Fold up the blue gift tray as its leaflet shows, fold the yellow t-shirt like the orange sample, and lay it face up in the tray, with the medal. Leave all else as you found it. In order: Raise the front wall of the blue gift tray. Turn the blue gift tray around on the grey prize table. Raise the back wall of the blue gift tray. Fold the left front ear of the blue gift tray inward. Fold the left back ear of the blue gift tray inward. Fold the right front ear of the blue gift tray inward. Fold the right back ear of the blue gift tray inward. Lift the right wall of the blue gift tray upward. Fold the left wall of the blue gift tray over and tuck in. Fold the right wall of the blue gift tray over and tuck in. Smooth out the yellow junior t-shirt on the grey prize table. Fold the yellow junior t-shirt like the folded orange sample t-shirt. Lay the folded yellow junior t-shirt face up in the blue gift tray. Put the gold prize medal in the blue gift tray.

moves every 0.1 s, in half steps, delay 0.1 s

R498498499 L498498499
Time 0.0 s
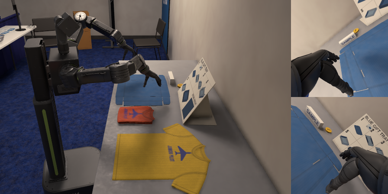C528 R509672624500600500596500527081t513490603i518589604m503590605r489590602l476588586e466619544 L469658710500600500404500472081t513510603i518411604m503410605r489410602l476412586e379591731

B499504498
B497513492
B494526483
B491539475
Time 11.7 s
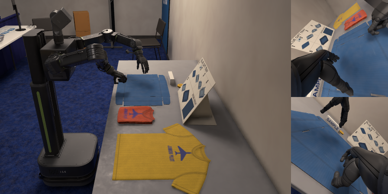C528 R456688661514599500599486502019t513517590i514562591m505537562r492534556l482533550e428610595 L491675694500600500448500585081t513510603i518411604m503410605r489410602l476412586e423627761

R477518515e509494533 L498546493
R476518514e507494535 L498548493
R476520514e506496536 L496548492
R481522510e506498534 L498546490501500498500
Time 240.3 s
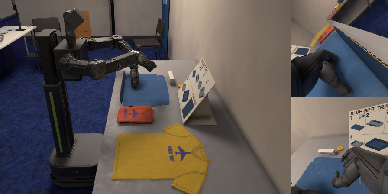C528 R504650654488554583596528495020t513517590i514562591m505537563r492534556l482533550e435623563 L476698681501600497495503600081t513509602i518411604m503410605r489410602l476412586e441641768

R490400471640564601500e445508454
R498402446649564611500
R504412423659560619500 Lt496497500
R511428400668556624500
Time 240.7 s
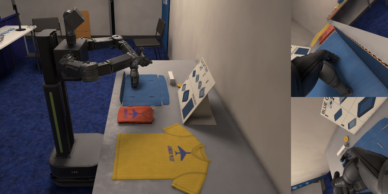C528 R502630651518476596563577508020t513517590i514562591m505537563r492534556l482533550e426623555 L476698681501600497495503600081t513509602i518411604m503410605r489410602l476412586e441641768

R514450379679554628500e432522459
R516480362691554630500e433518465
R513512360694554627500e437520469 Lt497497501m499509503
R508542371681554617500e450512479
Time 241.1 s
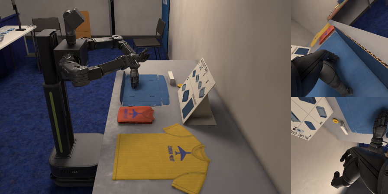C528 R506619629578445528516561577020t513517590i514562591m505537563r492534556l482533550e414626548 L476699681501600497495503600081t512509602i518411604m503410605r489410602l476412586e440641769

R500566393657554605500
R490582421631552596500
R479592447609548591500
R468594466592544587500
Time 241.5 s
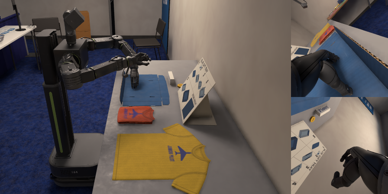C528 R506632605593520469536477590020t513517590i514562591m505537563r492534556l482533550e406628544 L476698681501600497495503600081t512509603i518411604m503411605r489410602l476412586e441641768

R456594484579540584500
R443588497568536580500
R435580506561534577500
R429570514554530573500 Lt498497500
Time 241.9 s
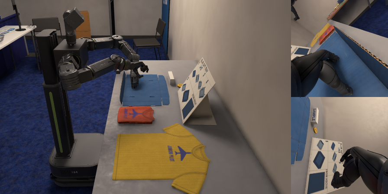C528 R498648602566569471566465566020t513517590i514562591m505537563r492534556l482533550e404628544 L476698681501600497495503600081t512509603i518411604m503411605r489410602l476412586e441641768

R429560519545526568500e494488501 Lm500508503
R432548522537520562500e496492499
R438536521529516556500e497490500
R445526519524512546500
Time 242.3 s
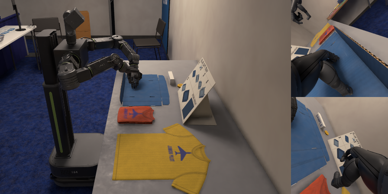C528 R484659605528595488587480545020t513517590i514562591m505537563r492534556l482533550e403628544 L476698681501600497495503600081t513508603i518411604m504410605r489410602l476412586e441641769

R455518517517510535500
R467512514512508526500
R482508509507504516500
R493504505 Lm499508504
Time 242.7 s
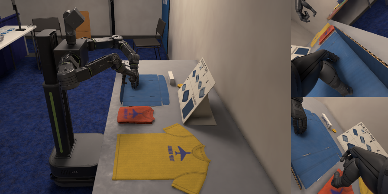C528 R474663608503600499593497536020t513517590i514562591m505537563r492534556l482533550e402627543 L476698681501600497495503600081t513508603i518411604m504410605r489410602l476412586e441641769

hold
R502502501500500503500
Lm499508503
hold
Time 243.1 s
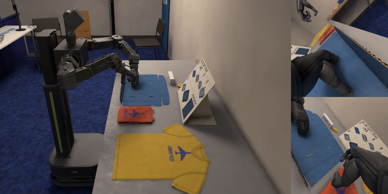C528 R473664609501600500593499536020t513517590i514562591m505537563r492534556l482533550e402627543 L476698682502600497495503600081t513508603i518411604m504410606r489410602l476412586e440641769

hold
hold
Lm498508502
hold
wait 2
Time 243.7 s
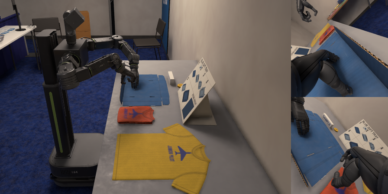C528 R473664609500600500593500536020t513517590i514562591m505537563r492534556l482533550e402627543 L476698682501600497495503600081t513508602i518411604m503410605r489410602l476412586e440641769

hold
hold
hold
Lt499498501
hold
hold
hold
Lm499507503
hold
Lm499506503
hold
hold
hold
hold
hold
Lt499498500
hold
Lm499506503
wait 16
Lm499506502
hold
hold
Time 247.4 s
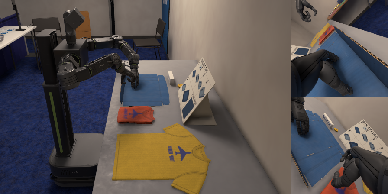C528 R473664609500600500593500536020t513517590i514562591m505537563r492534556l482533550e402627543 L476698681501600498496502600081t513508603i518411604m503410605r489410602l476412586e441641768

hold
Lt500498500
Lm499505503
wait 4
Lm498506504
hold
hold
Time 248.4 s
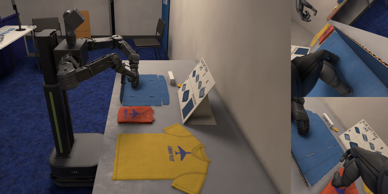C528 R473664609500600500593500536020t513517590i514562591m505537563r492534556l482533550e402627543 L476698682501600498496502600081t513508602i518411604m504410605r489410602l476412586e441641768

hold
hold
hold
hold
Lm498506502
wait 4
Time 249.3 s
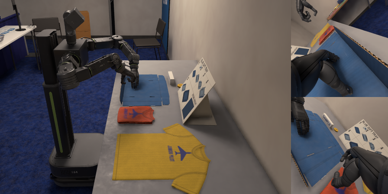C528 R473664609500600500593500536020t513517590i514562591m505537563r492534556l482533550e402627543 L476698682501600497496503600081t513508602i518411604m503410605r489410602l476412586e440641769

hold
hold
hold
Lm498507502
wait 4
Lt500498501
Lm498507503
hold
hold
Lm499506504
hold
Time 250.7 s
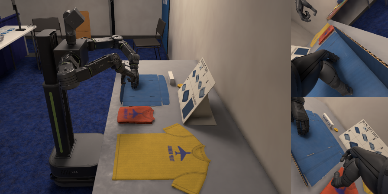C528 R473664608500600500593500536020t513517590i514562591m505537563r492534556l482533550e402627543 L476699681501600498496502600081t513509603i518411604m503411605r489410602l476412586e441641768

hold
hold
hold
Lm498506503
hold
hold
hold
Lm498505502
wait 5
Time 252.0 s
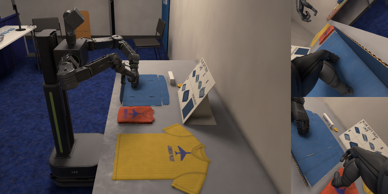C528 R473664609500600500593500536020t513517590i514562591m505537563r492534556l482533550e402627543 L476698681501600498496502600081t513508603i518411604m503410605r489410602l476412586e441641768

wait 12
Lm499504502
hold
hold
hold
hold
hold
Lt500498500
Lm498504503
hold
hold
hold
hold
Lm498505503
hold
hold
hold
hold
hold
hold
hold
hold
hold
Lm498506502
hold
hold
hold
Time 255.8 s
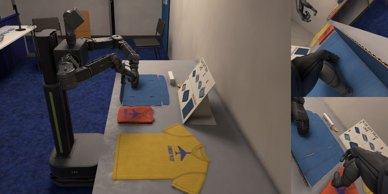C528 R473664609500600500593500536020t513517590i514562591m505537563r492534556l482533550e402627543 L476699682501600498496502600081t513508603i518411604m503410605r489410602l476412586e441641768

hold
hold
hold
hold
Lm499506503
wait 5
Lm498506504
hold
hold
hold
hold
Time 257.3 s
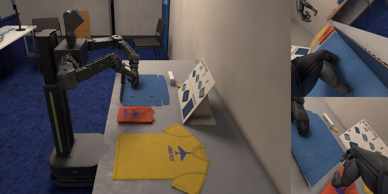C528 R473664609500600500593500536020t513517590i514562591m505537563r492534556l482533550e402627543 L476698682502600497496503600081t513508603i518411604m503410606r489410602l476412586e440641769

hold
Lm498506502
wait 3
L502528504
L502520504
L502514504
L500512503
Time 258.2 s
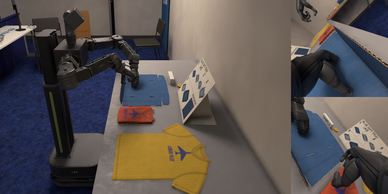C528 R473664609500600500593500536020t513517590i514562591m505537563r492534556l482533550e402627543 L476698682501600497496503600081t513508603i518411604m503410605r489410602l476412586e440641769

R502500501 L500510503t500499500
L500508503
Lt500501501
Lt499503501
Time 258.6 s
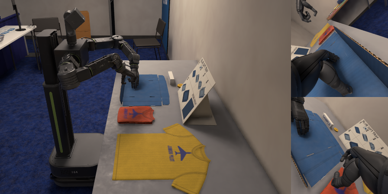C528 R473664609500600500593500536020t513517590i514562591m505537563r492534556l482533550e402627543 L476698682501600498496502600081t513507603i518411604m504410606r489410602l476412586e440641769

Lt499503500m498507501
Lt500502500
hold
Lm498507501
